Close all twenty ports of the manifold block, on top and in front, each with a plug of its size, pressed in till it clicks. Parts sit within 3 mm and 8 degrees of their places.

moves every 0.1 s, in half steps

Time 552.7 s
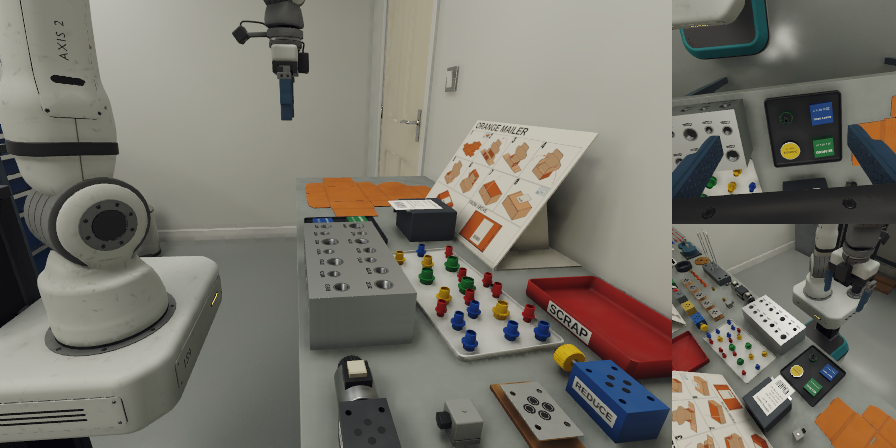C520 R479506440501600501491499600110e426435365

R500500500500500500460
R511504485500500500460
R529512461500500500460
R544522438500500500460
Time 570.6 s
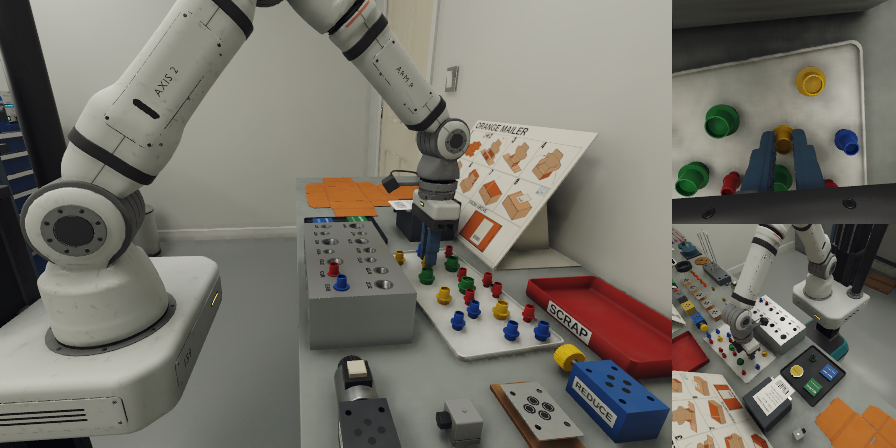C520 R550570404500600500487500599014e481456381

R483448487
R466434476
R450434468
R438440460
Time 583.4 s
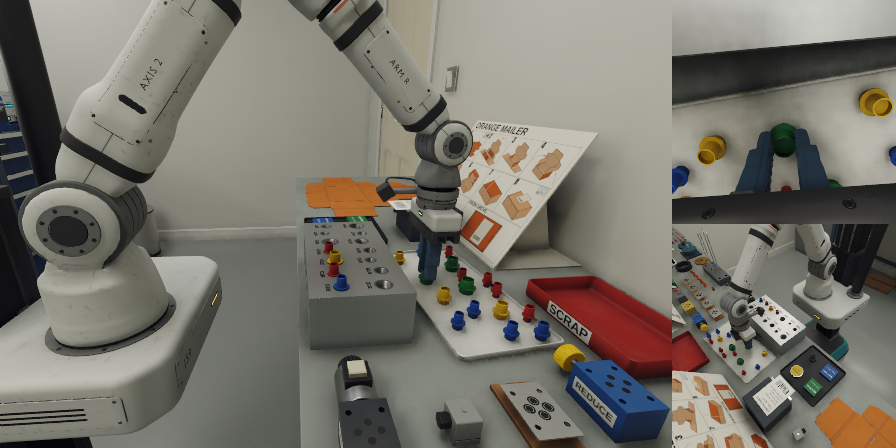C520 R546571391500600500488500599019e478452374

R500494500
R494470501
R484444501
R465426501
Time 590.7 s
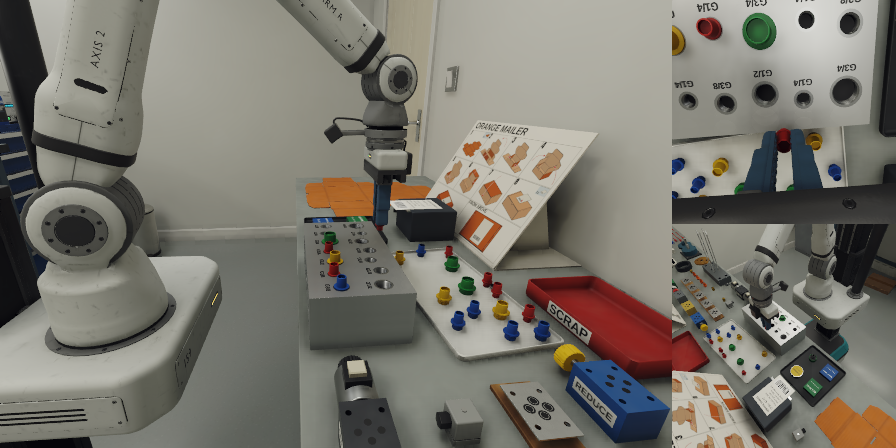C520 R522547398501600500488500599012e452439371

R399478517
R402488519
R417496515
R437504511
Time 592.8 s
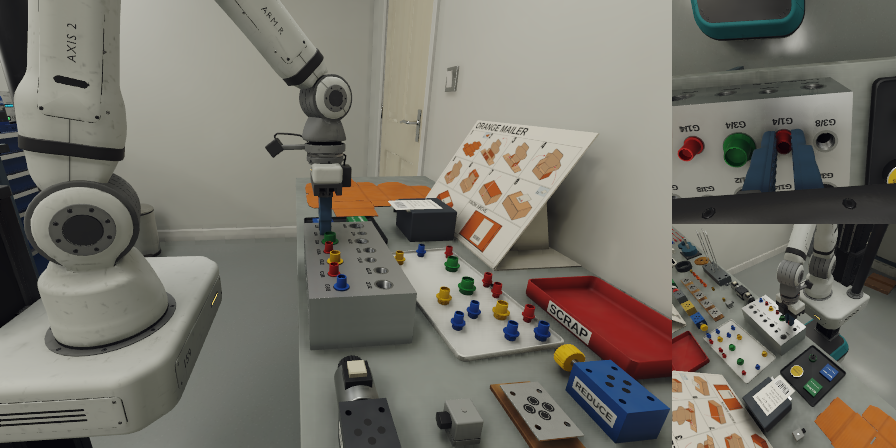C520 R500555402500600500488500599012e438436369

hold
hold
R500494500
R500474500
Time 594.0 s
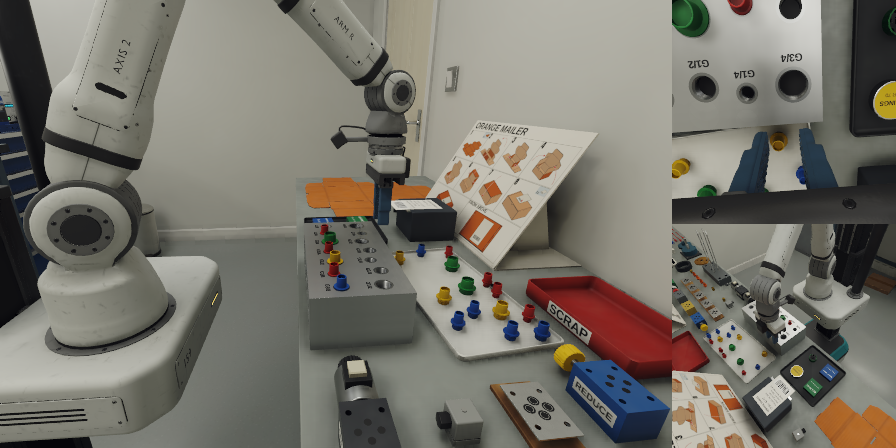C520 R529553412500600499488501599027e458443378

R583528525502500500500
R581534526
R577538525
R561540520
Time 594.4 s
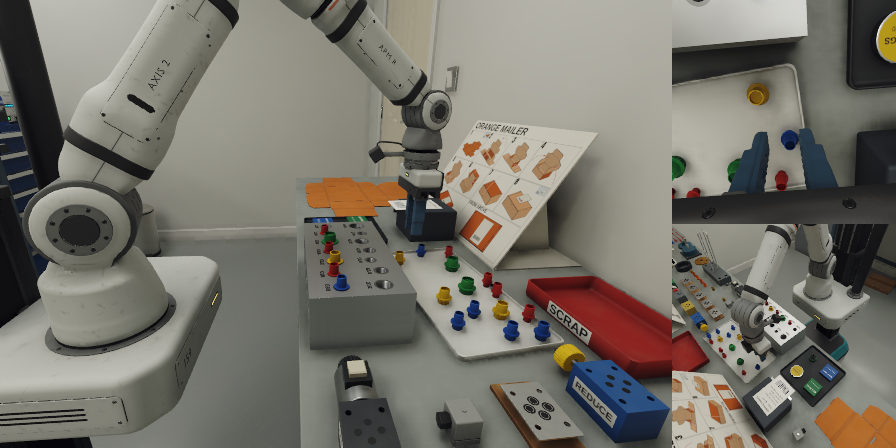C520 R546561417499600500488500599027e474452384

R542536514
R522520506
R507506503
hold
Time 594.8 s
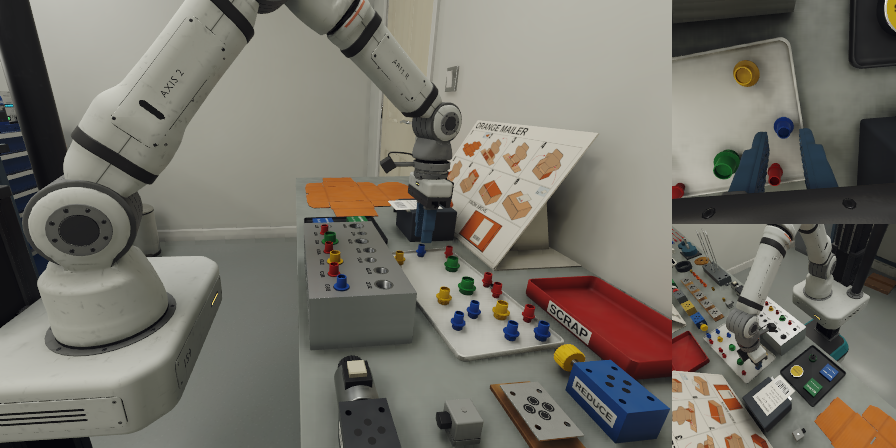C520 R550564419500600500488500599027e480456386

hold
R500516498
R498532498
R498532500
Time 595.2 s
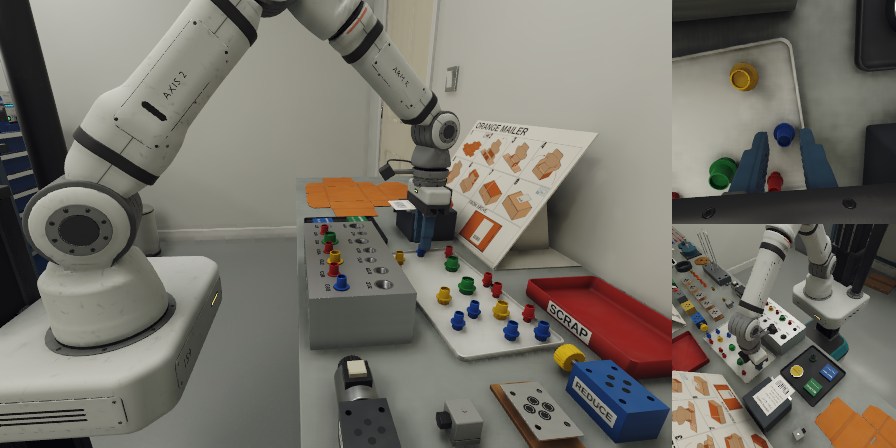C520 R550569418500600500488500599027e481457387

R500520500
hold
hold
R500500500500500500474
hold
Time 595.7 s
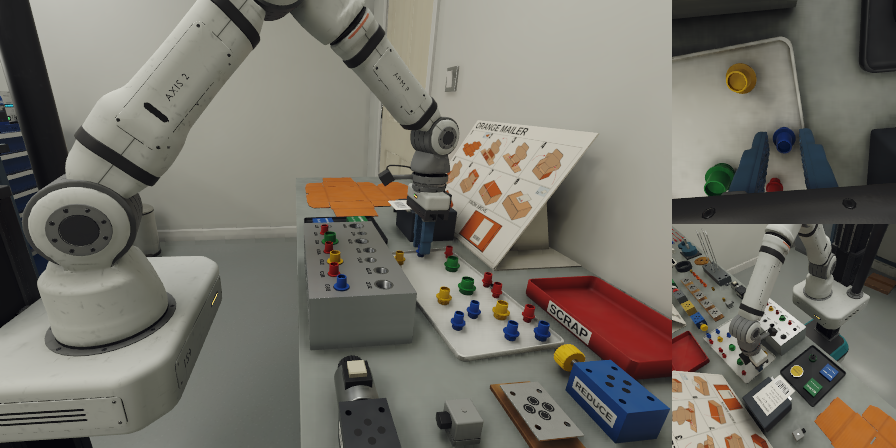C520 R550571418500600500488500599027e482458388

hold
hold
hold
hold
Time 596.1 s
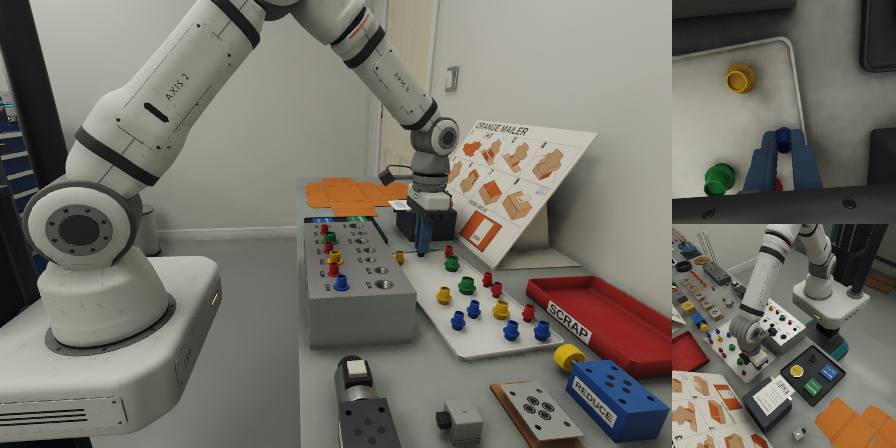C520 R550571418500600500488500599012e482459388

R496494501
R485472499
R471446496
R449430492
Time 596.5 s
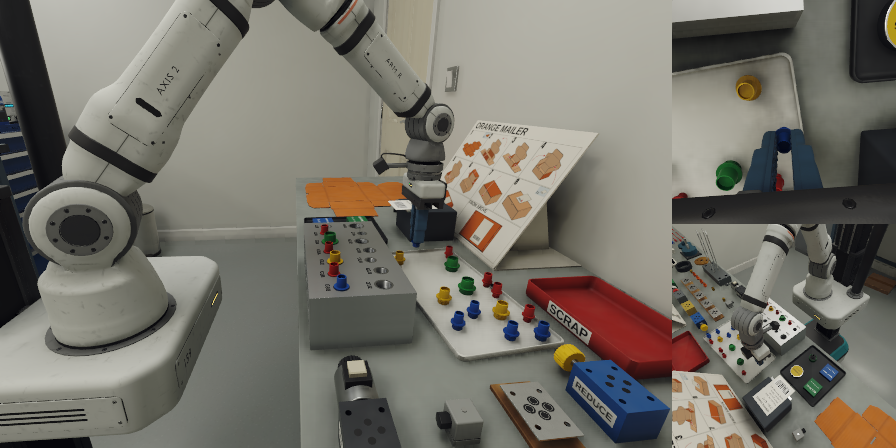C520 R546563418500600500488500599012e477455386

R431428492
R420434490
R414442488
R407454487
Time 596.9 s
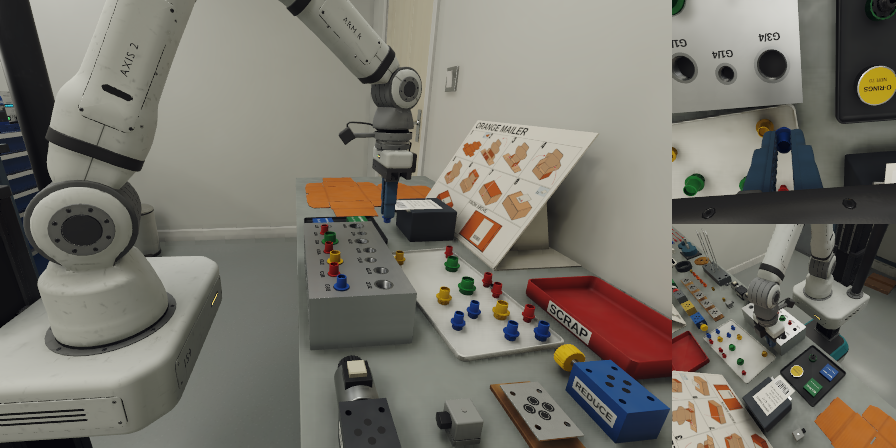C520 R528550415500600500488500599012e460444380

R403464488
R399476487
R399486487
R414498490
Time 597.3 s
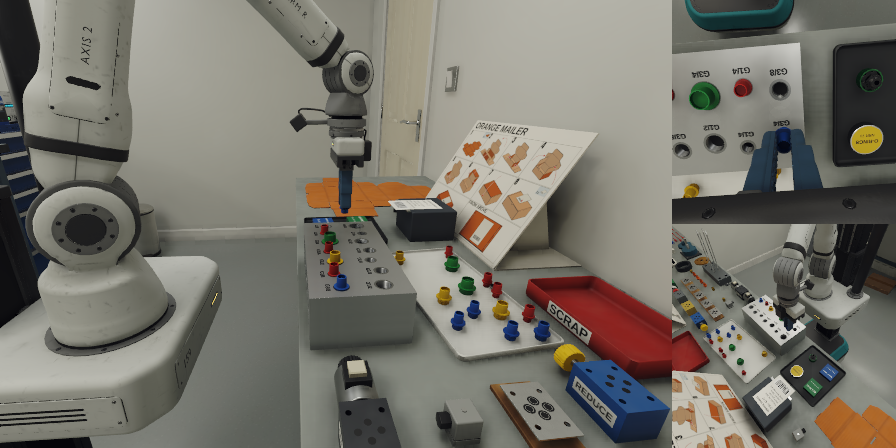C520 R506545412500600500488500599012e442437372

R435504491
R464506495
hold
hold
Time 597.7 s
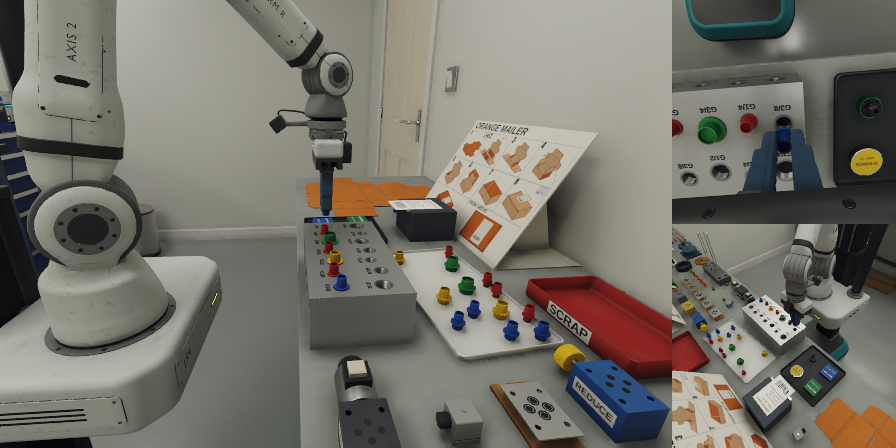C520 R500546411500600500488500599012e436436369

hold
R500516500
R500534500
R502534500
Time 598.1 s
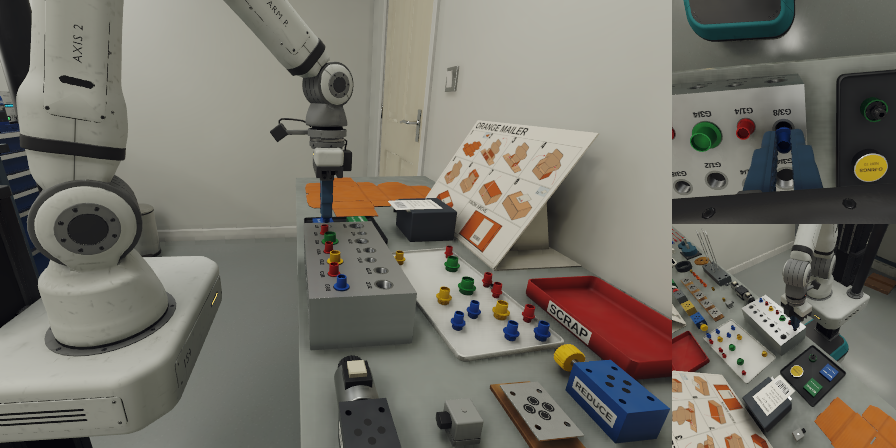C520 R500551411500600500488500599012e438436371

R500526498
R500526498500500498500
R498532500
R500526500
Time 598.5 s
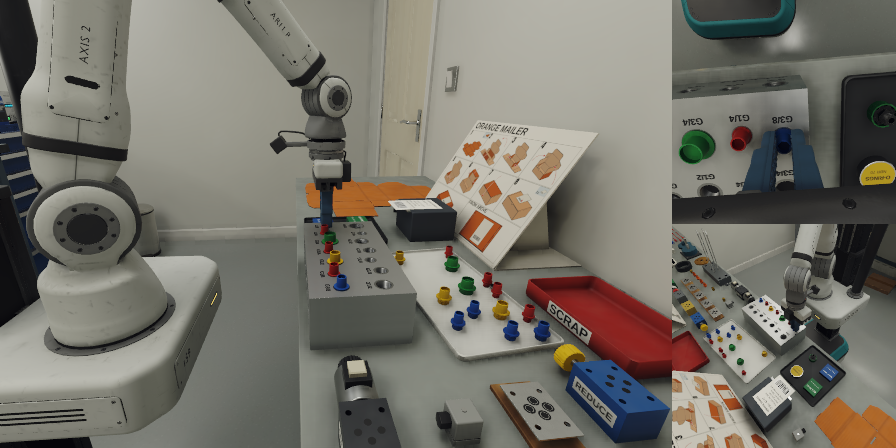C520 R500555411501600500487500599012e441437373

R500516500
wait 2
R500508500
R500502500500500502510
R500500500
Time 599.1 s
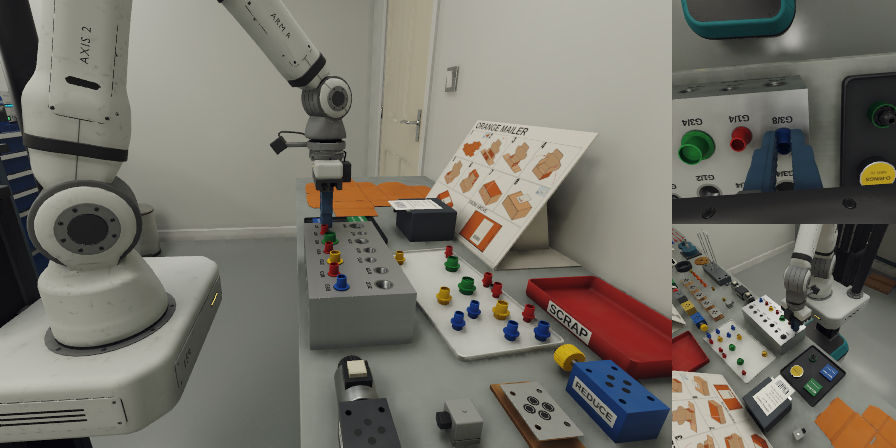C520 R500555411500600500487500599012e441437372

hold
hold
R500496500
R500476500
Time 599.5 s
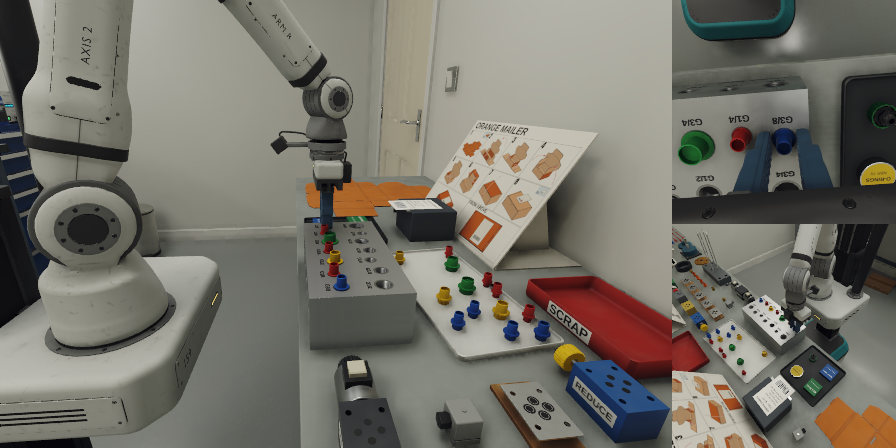C520 R500555411500600500487500599022e441437372

R506458499500500498512
R544470495
R585494488
R605512486
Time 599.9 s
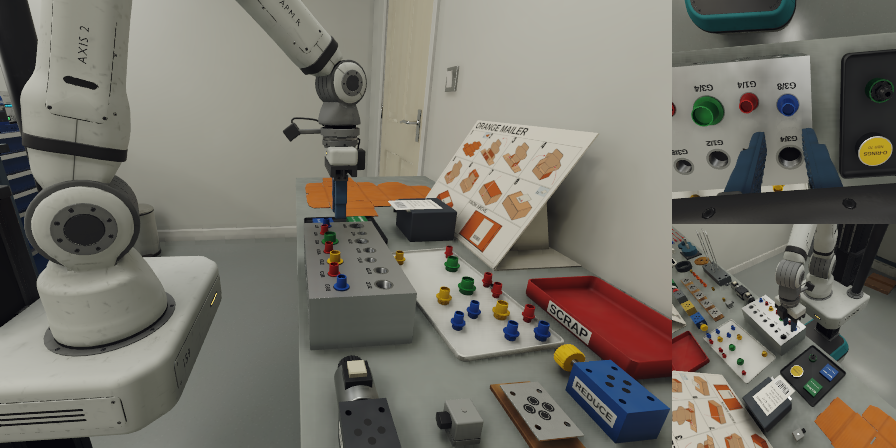C520 R509549410501600500487500599034e444438373

R603516484
R603520484500500500500
R605524486
R603526486
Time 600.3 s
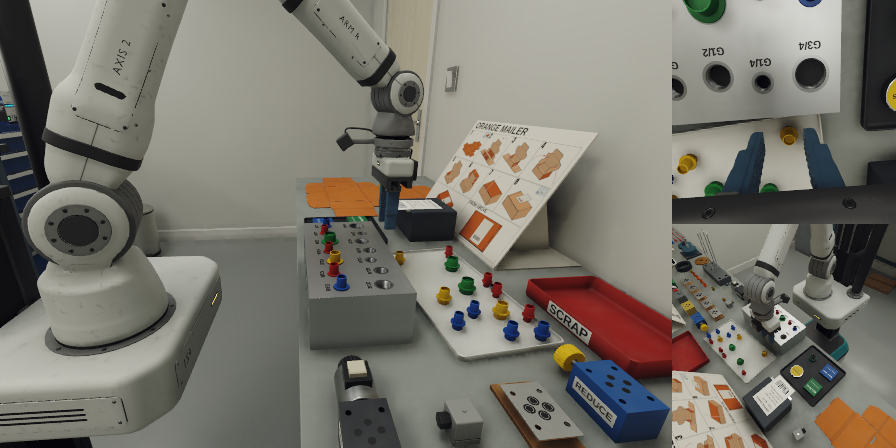C520 R532553407499600500487500599034e461444377

R601528485
R601532485
R597534486
R580534489
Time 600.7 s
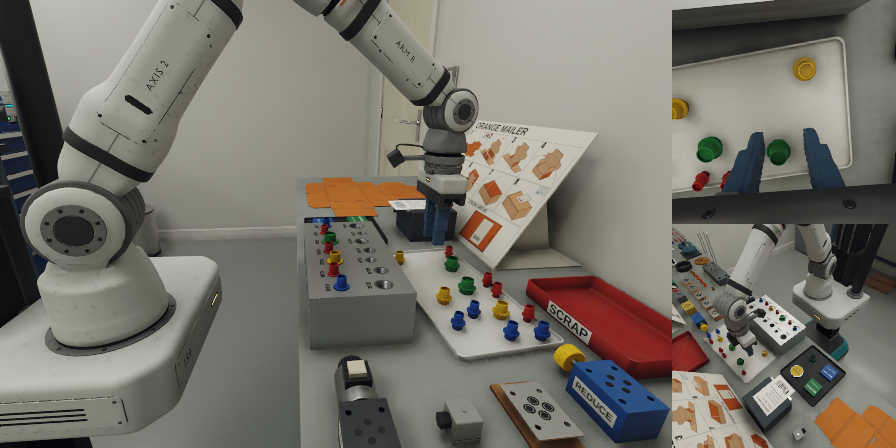C520 R554560404500600500487500599034e479454379

R556532492
R528518496
R508506498
R500498500
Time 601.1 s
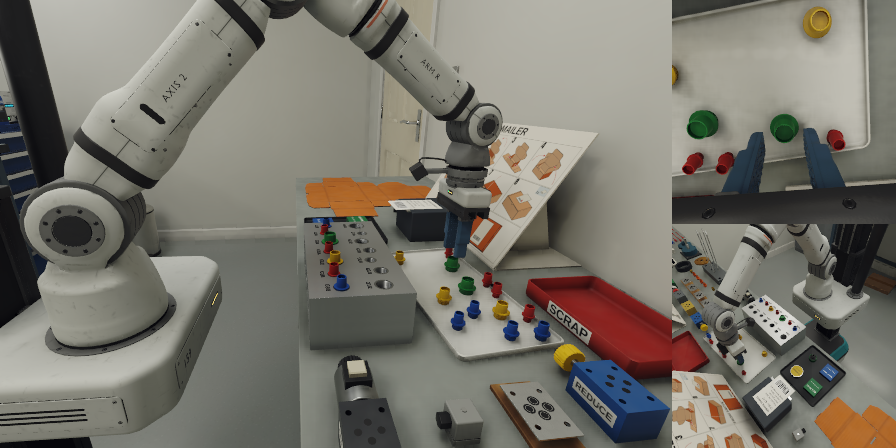C520 R562564403500600500487500599034e486459380

hold
hold
hold
R500518500
R500534500
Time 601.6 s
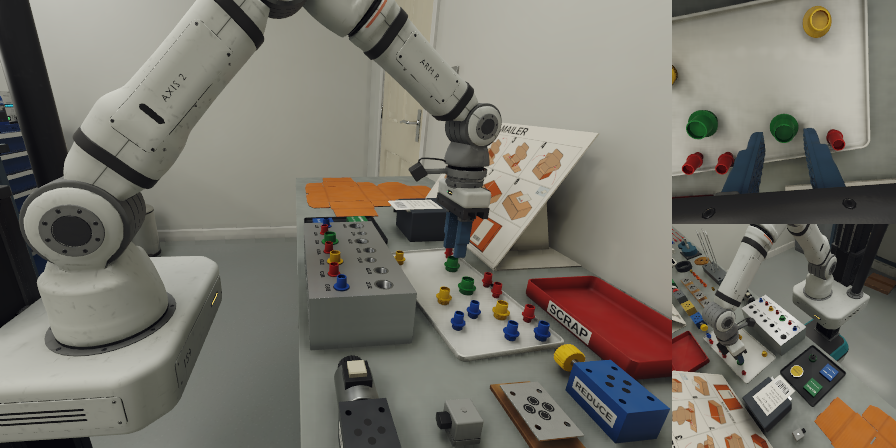C520 R562566403500600500487500599034e486460380

R500532500
R500518500
R498508500
hold
